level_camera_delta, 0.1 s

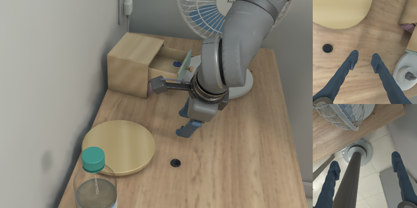R 400 274 777, 0 100 0, 45 0 89, 124. L 97 538 599, -13 91 41, 14 -39 91, 32. Camera 592, 4 63 77, 100 -6 0

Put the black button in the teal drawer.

L487509459474501503500
